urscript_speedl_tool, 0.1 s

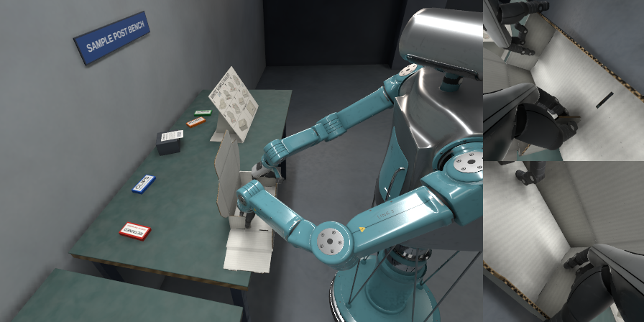R 33 750 832, 35 87 36, -92 25 31, 72, tips 15 -12 123, 21 106 124, 6 44 74. L -68 776 625, -28 93 -23, -1 -24 -97, 20, tips 26 -48 120, 23 -61 124, 1 -107 125. Base. Camera 1604, -6 61 79, 99 10 0

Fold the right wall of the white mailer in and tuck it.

speedl(in_tool([0.000, 0.000, 0.000, 0.00, 0.00, 0.00]), a=5) # right
rq_move(72) # right
set_thumb([0.000, 0.000, 0.000]) # right
set_index([-0.018, -0.001, 0.005]) # right
set_middle([0.000, 0.000, 0.000]) # right
speedl(in_tool([0.000, 0.000, 0.000, 0.00, 0.00, 0.00]), a=5) # left
rq_move(241) # left
set_thumb([0.000, 0.000, 0.000]) # left
set_index([0.000, 0.000, 0.000]) # left
set_middle([0.000, 0.000, 0.000]) # left
set_base([0.000, 0.000, 0.00])
